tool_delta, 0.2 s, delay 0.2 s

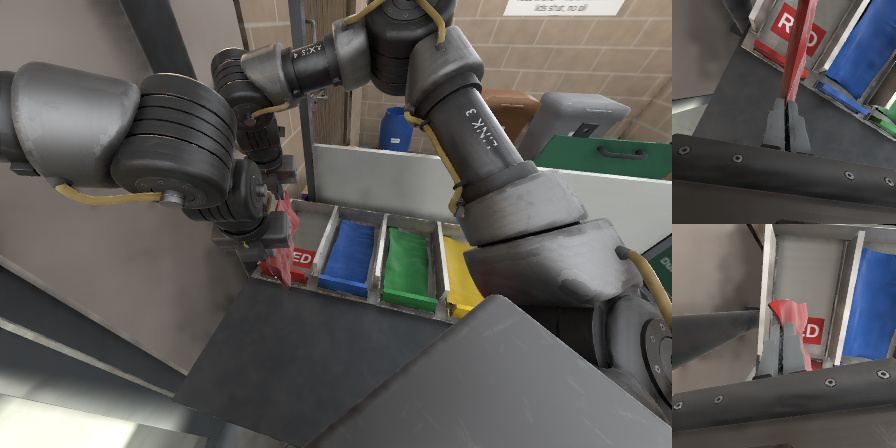R -148 343 484, -3 94 34, 100 0 7, 2. L -135 344 290, -3 94 35, 100 0 7, 2. Base. Head -32 43. Camera 565, 0 68 73, 100 0 0

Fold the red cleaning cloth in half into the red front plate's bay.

R501499501500500500498 L500498501500500500498 B500500500 E501500
